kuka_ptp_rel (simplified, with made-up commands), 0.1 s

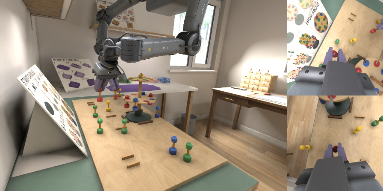R joints 54 49 -119 99 -24 1 19, 242 -168 124, -18 50 -84, 95 32 -1, 19. L joints -4 -6 3 91 -67 -63 -11, 400 45 182, 16 -50 -85, -96 -29 -1, 19. Torso joints 774. Base. Camera 572 731 335, -50 -83 -25, -87 50 6

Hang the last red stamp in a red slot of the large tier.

R: PTP_REL {A1 -0.74, A2 -0.47, A3 0.38, A4 1.37, A5 1.04, A6 -2.33, A7 1.60}
R: GRIP(0.0)
L: PTP_REL {A1 -0.69, A2 3.31, A3 0.12, A4 2.07, A5 -5.43, A6 2.63, A7 4.85}
L: GRIP(0.0)
